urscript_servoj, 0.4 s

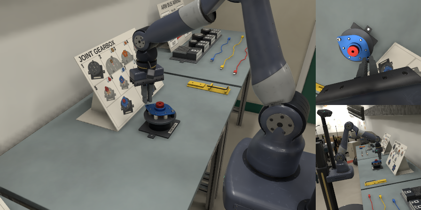R joints 7 32 87 0 61 -149, 505 -55 108, 1 -1 -100, 61 79 0, 8. Torso joints 489. Base. Camera 114 700 584, 36 -78 -51, -91 -42 0
servoj([0.1198, 0.5529, 1.5206, -0.0086, 1.0596, -2.6054])
rq_move(235)
set_torso([0.489])
set_base([0.000, 0.000, 0.0000])

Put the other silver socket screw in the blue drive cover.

servoj([0.1239, 0.5541, 1.5197, -0.0075, 1.0591, -2.6064])
rq_move(254)
